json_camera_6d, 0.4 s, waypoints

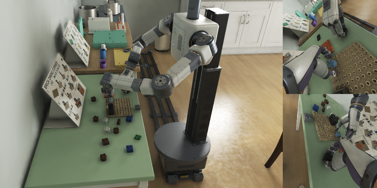R -98 -30 1719, -3 84 54, -56 43 -71, 26, tips 15 25 124, 23 66 125, 6 66 125, -10 42 56, -22 42 51. L -197 30 1608, -5 84 54, 15 54 -83, 54, tips 15 -12 124, 23 -81 125, 6 -81 125, -10 -40 66, -21 -39 59. Base. Camera 918, 3 -84 -53
{"right": {"position": [-0.098, -0.030, 1.719], "rotation": [0.831, 0.319, -0.456, -0.555, 0.433, -0.710], "gripper": 0.026, "thumb": [0.015, 0.025, 0.124], "index": [0.023, 0.066, 0.125], "middle": [0.006, 0.066, 0.125], "ring": [-0.010, 0.042, 0.056], "little": [-0.022, 0.042, 0.051]}, "left": {"position": [-0.197, 0.030, 1.608], "rotation": [0.987, -0.042, 0.154, 0.152, 0.538, -0.829], "gripper": 0.054, "thumb": [0.015, -0.012, 0.124], "index": [0.023, -0.081, 0.125], "middle": [0.006, -0.081, 0.125], "ring": [-0.010, -0.040, 0.066], "little": [-0.021, -0.039, 0.059]}, "base": [0.000, 0.000, 0.000]}

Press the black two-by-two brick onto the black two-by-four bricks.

{"right": {"position": [-0.098, -0.030, 1.719], "rotation": [0.831, 0.319, -0.456, -0.555, 0.433, -0.710], "gripper": 0.011, "thumb": [0.018, 0.050, 0.116], "index": [0.022, 0.053, 0.121], "middle": [0.006, 0.056, 0.121], "ring": [-0.011, 0.042, 0.056], "little": [-0.021, 0.042, 0.051]}, "left": {"position": [-0.184, 0.018, 1.593], "rotation": [0.987, -0.042, 0.154, 0.152, 0.538, -0.829], "gripper": 0.053, "thumb": [0.015, -0.013, 0.124], "index": [0.023, -0.081, 0.125], "middle": [0.006, -0.081, 0.125], "ring": [-0.010, -0.040, 0.065], "little": [-0.021, -0.039, 0.059]}, "base": [0.000, 0.000, 0.000]}
